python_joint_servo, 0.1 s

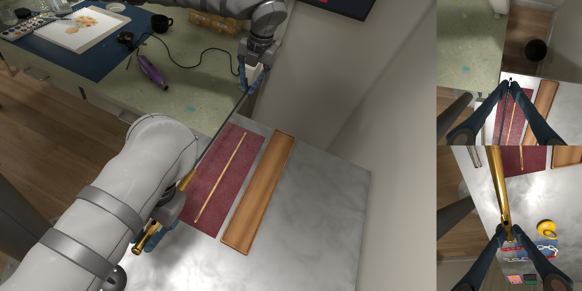R joints 80 26 -84 96 -142 131 134, 487 -115 924, -15 -16 -97, 92 -38 -8, 17. L joints 80 34 -74 49 -142 112 -135, 693 382 923, 2 5 -100, 92 -38 0, 4. Camera 583 -281 1445, 5 62 -78, 99 7 12
right.servo_j([1.396, 0.454, -1.470, 1.673, -2.475, 2.293, 2.340])
right.gripper.move(0.017)
left.servo_j([1.392, 0.590, -1.294, 0.855, -2.484, 1.950, -2.358])
left.gripper.move(0.004)

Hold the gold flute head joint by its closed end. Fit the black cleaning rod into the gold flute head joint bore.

right.servo_j([1.398, 0.440, -1.470, 1.660, -2.475, 2.293, 2.339])
right.gripper.move(0.000)
left.servo_j([1.391, 0.592, -1.293, 0.864, -2.484, 1.951, -2.353])
left.gripper.move(0.000)
